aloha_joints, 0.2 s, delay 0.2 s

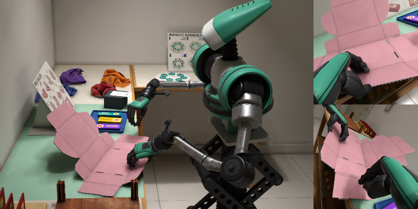R joints -28 48 22 125 89 -53 -45, 376 -266 875, 18 26 -95, 66 68 31, 0, tips 14 47 118, 24 43 123, 3 50 125, -13 51 122, -28 53 109. L joints 22 43 -53 125 17 -51 60, 391 7 823, 0 -41 -91, -96 24 -11, 30, tips 16 -28 123, 21 -68 124, 4 -78 125, -12 -90 121, -28 -76 109. Torso joints 268. Base. Camera 627 1631 1688, -17 -92 -35, -99 17 3
[0.379, 0.756, -0.928, 2.177, 0.305, -0.890, 1.050, 0.32, 0.016, -0.028, 0.123, 0.021, -0.068, 0.124, 0.004, -0.078, 0.125, -0.012, -0.090, 0.121, -0.028, -0.076, 0.109, -0.486, 0.832, 0.388, 2.177, 1.557, -0.920, -0.779, 0.00, 0.014, 0.047, 0.118, 0.024, 0.043, 0.123, 0.003, 0.050, 0.125, -0.013, 0.051, 0.122, -0.028, 0.053, 0.109, 0.268, 0.000, 0.000, 0.000]

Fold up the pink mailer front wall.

[0.580, 0.713, -0.950, 2.065, 0.714, -1.057, 0.883, 0.08, 0.017, -0.040, 0.120, 0.021, -0.062, 0.124, 0.004, -0.071, 0.124, -0.013, -0.087, 0.122, -0.028, -0.073, 0.109, -0.484, 0.833, 0.387, 2.176, 1.558, -0.920, -0.779, 0.00, 0.014, 0.050, 0.117, 0.022, 0.044, 0.123, 0.004, 0.046, 0.123, -0.013, 0.051, 0.122, -0.028, 0.053, 0.109, 0.268, 0.000, 0.000, 0.000]
